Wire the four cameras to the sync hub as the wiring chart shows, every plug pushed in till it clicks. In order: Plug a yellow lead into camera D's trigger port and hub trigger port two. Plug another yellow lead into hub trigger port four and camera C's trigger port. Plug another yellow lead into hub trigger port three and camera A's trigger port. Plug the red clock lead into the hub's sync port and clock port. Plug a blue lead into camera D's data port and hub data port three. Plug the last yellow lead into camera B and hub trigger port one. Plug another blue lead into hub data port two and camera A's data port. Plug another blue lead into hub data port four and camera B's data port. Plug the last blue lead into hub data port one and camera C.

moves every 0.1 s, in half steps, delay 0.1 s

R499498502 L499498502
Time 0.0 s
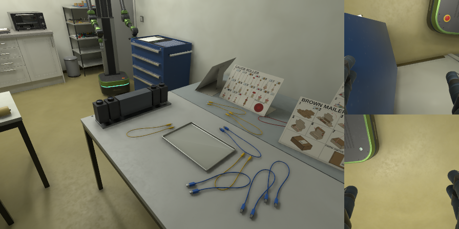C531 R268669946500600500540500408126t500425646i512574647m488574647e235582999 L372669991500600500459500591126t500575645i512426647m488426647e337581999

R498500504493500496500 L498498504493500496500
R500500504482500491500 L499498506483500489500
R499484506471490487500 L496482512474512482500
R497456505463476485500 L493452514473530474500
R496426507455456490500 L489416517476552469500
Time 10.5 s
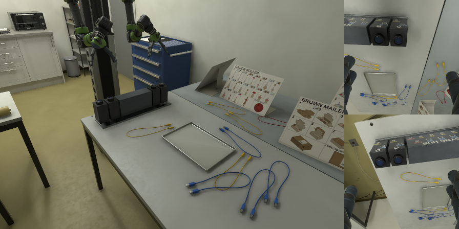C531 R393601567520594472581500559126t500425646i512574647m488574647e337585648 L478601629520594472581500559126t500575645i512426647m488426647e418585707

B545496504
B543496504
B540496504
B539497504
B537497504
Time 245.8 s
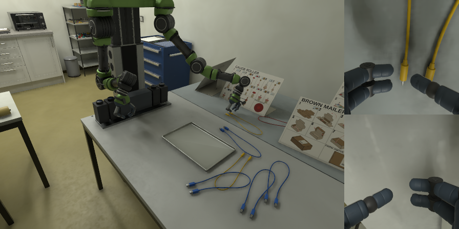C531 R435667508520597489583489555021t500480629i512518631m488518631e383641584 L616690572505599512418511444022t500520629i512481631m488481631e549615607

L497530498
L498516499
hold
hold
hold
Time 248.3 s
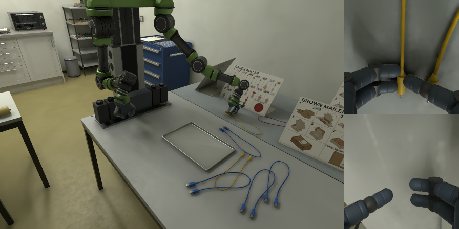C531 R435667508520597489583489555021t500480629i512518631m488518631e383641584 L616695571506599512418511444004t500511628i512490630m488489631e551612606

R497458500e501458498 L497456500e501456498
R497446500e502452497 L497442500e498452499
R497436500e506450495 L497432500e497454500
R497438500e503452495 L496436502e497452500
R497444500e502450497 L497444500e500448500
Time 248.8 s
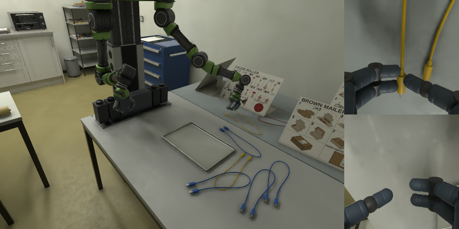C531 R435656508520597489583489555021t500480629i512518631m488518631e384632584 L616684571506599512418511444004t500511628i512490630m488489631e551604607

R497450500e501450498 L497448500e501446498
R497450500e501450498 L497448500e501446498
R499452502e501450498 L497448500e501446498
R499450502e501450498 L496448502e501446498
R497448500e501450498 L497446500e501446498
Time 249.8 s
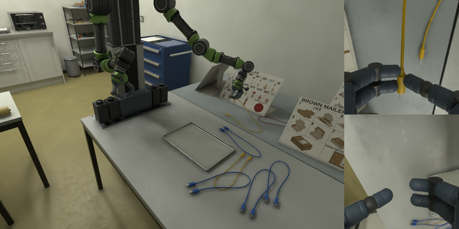C531 R435633508520597489583489555021t500480629i512518631m488518631e384610584 L616662571505599512418511444004t500511628i512490630m488489631e551582607

R497450500e501450498 L497448500e503446500
R497450500e501450498 L497446500t500498500i500502499m500503499e503446500
R497448500e502450497 L496448502e503446500
R497452500e501448498 L496450502t500498499i500503498m500504498e504444498
R497460500e499448502 L496460502t500497499i500503499m500503499e508438496
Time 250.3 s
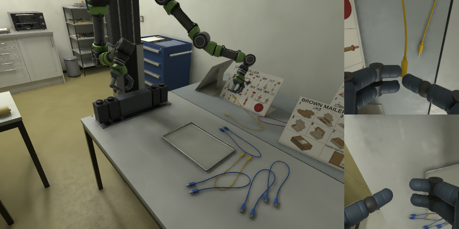C531 R435622508520597489583489555021t500480629i512518631m488518631e384599584 L616651571505599512418511444000t500509628i512492630m488491630e551570607

R499474502e499462502 L497470500t500497498i500503499m500503499e508452496
R497508500e499498502 L497506500t500498502i500503502m500503501e507490497
Re503530495 Lt500502502i500498501m500499501e497532500
Lt500500501i500500501m500501500
Lt500496498i500503499m500503499
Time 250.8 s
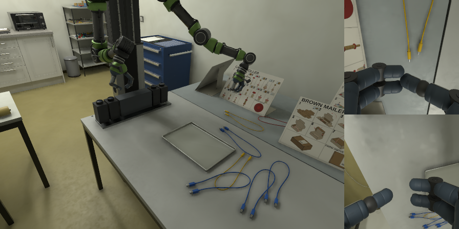C531 R435621508520597489583489555021t500480629i512518631m488518631e383594584 L616649571505599512418511444000t500507628i512494630m488495630e551565606

Lt500494497i500505498m500504498
R496500502 L496500502i500504498
R496510502e501512498 L496508502t500499500i500501500m500501500e503508500
R497526500e502526497 L497522500t500501501e501524498
R498542499e502542497 L497540500e503538500
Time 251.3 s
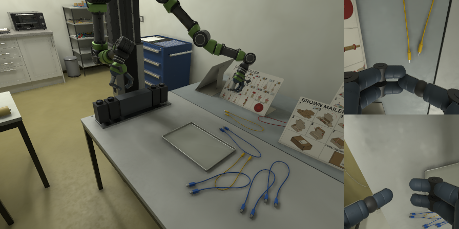C531 R435622508520597489583489555021t500480629i512518631m488518631e384596584 L616650571506599512418511444000t500505628i512496630m488496629e551567607

R498556499e500548500 L497554500m500501500e507540497
R499560502e499550502 L497558500t500499500e508540496
R498556503e499550502 L497554500e507542497
R496550502e501550498 L497548500e504546498
R497548500e502550497 L497546500e501548498
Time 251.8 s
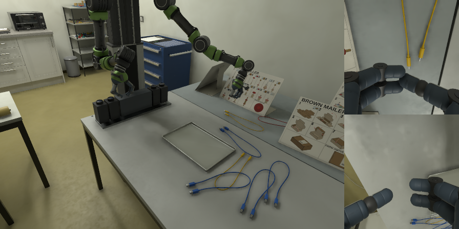C531 R435634508520597489583489555021t500480629i512518631m488518631e383605584 L616663571505599512418511444000t500505629i512496630m488496630e552576606

R497546500e502550497 L497544500e501548498
R497548500e502550497 L497546500e503546500
R497548500e501550498 L499546502e503546500
R497548500e502550497 L499546502e503548500
R497546500e502552497 L499542502e500550500
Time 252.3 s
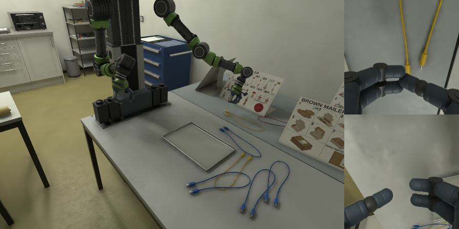C531 R435645508520597489583489555021t500480629i512518631m488518631e383616584 L616673571505599512418511444000t500505629i512496630m488496630e552587606

R497538500e505552493 L497536500e497554500
R497526500e506540495 L497524500e496544502
hold
hold
hold
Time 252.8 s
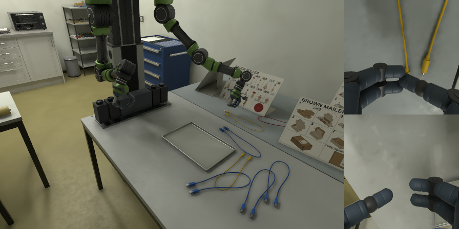C531 R435651508520597489583489555021t500480629i512518631m488518631e384626584 L616680571506599512418511444000t500505629i512496630m488496630e551598607

hold
hold
L490502507500496500500
L481508516500490500500t500503500i500497500m500497500
L472516522500484500500t500510501i500490501m500490501
L468520521500480500500t500513501i500486501m500486501
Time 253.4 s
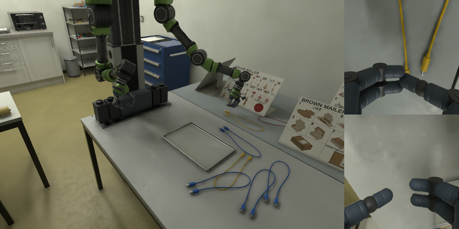C531 R435651508520597489583489555021t500480629i512518631m488518631e384626584 L614681573505599512420511441000t500507629i512495630m488495630e549600608

L470522518500480500500t500512500
L475518514500482500500t500507500i500493500m500493500
L484512508500488500500
hold
hold
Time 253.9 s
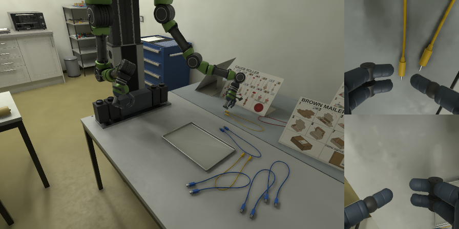C531 R435651508520597489583489555021t500480629i512518631m488518631e384626584 L609685576503599513428511431021t500520629i512482631m488482631e542607612

hold
L495510507
L495522511
L496538512
L500544507501500498500
L500540503
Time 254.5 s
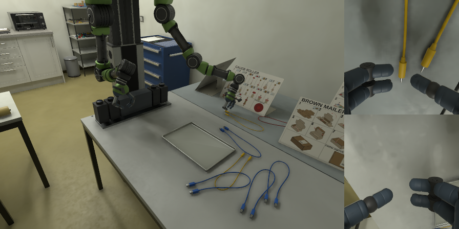C531 R435651508520597489583489555021t500480629i512518631m488518631e384626584 L609689577503599513428511431022t500520629i512481631m488481631e542607612

L501530498
L498518499
hold
hold
hold
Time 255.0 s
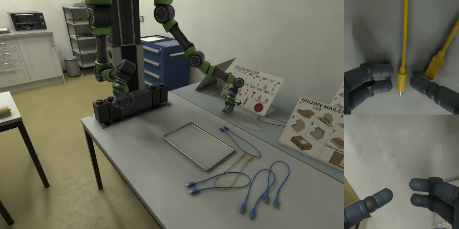C531 R434651508520597489583489555021t500480629i512518631m488518631e384626584 L609695577504599513428512431020t500519628i512481631m488481631e546604611

Lt500498502i500504500m500504500
Lt500497502i500505500m500505500
Li500505500m500505500
L498504503t500497501i500505500m500505500
Lt500496501i500505500m500505500
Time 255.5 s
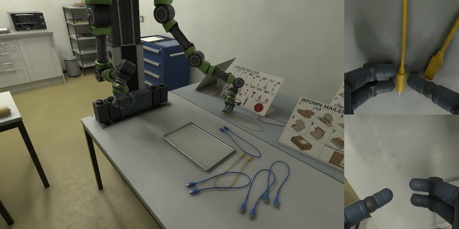C531 R434651508520597489583489555021t500480629i512518631m488518631e384626584 L609695577504599513428511431013t500515628i512485631m488485631e546604611

Li500505500m500505500
Lt500502502i500505500m500501500
Lt500500501i500501499m500502499
Lt500498499i500502498m500503498
Lt500495497i500503497m500505497
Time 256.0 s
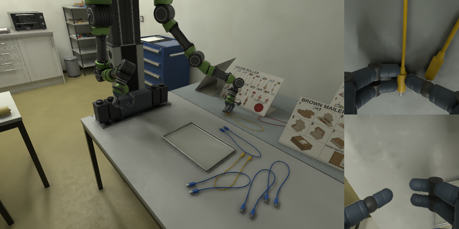C531 R434651508520597489583489555021t500480629i512518631m488518631e384626584 L610695577504599513428512431006t500512629i512490632m488489631e546604611

Li500504497
hold
R499498502 L498502503i500504498
Lm500505498
L496504502
hold
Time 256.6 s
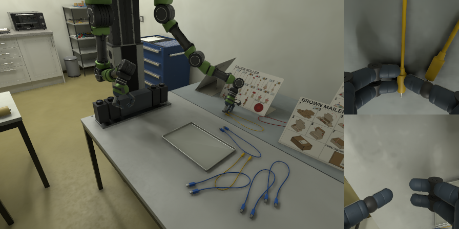C531 R435651508520597489583489555021t500480629i512518631m488518631e384626584 L610695577504599513428512431005t500511627i512490630m488489630e546604611

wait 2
R500492500e501494498 L498496503e504488498
R500480500e501480498 L498484503e504476498
R497464500e501464498 L498466503e504460498
R497450500e501454498 L497448500e500454500
R496438502e503450495 L497434500e494454501
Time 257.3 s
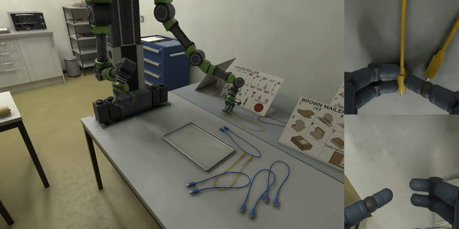C531 R435648508520597489583489555021t500480629i512518631m488518631e384623584 L610693578503599513428512431005t500511628i512490630m488490631e546600611

R496436502e505450493 L494432501e494454501
R497442500e503450495 L497438500e497450500
R497448500e502450497 L497446500e503446500
R498450499e501450498 L497448500e504446498
R499448502e501448498 L497446500e503446500
